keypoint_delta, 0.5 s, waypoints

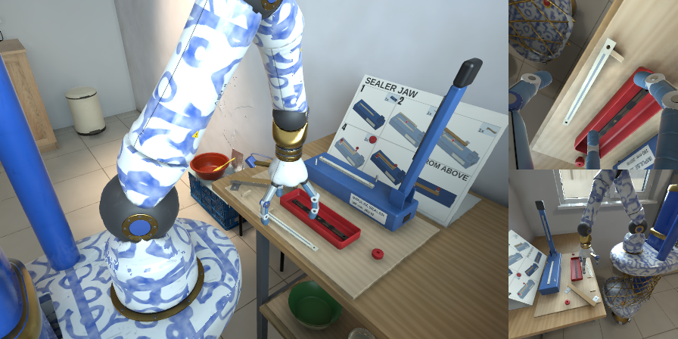R 73 531 656, 0 100 0, 77 0 64, 115, tips 0 -66 146, 56 33 147, -56 32 146. Base. Camera 1355, 0 54 84, 100 1 0

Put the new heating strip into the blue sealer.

R486502499528500523468501477t500513500i480489498m521489497
